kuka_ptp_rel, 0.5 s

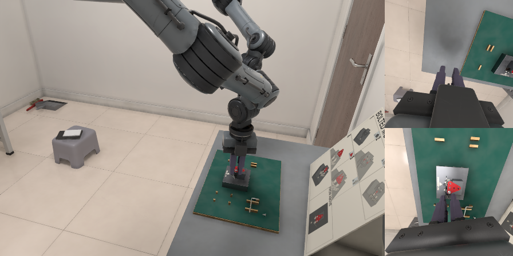R joints 52 16 -99 77 -61 -31 -135, 367 -56 77, 0 0 -100, 98 20 0, 13. L joints 46 41 -85 96 -66 -34 136, 361 202 122, 0 0 -100, 0 -100 0, 20. Torso joints 654. Base. Camera 380 -805 629, -18 85 -49, 97 22 3

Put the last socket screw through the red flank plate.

R: PTP_REL {A1 -4.62, A2 3.17, A3 9.72, A4 -4.33, A5 -0.85, A6 -2.25, A7 27.40}
R: GRIP(29.6)
L: PTP_REL {A1 -0.02, A2 0.07, A3 -0.01, A4 0.04, A5 0.01, A6 -0.01, A7 -0.01}
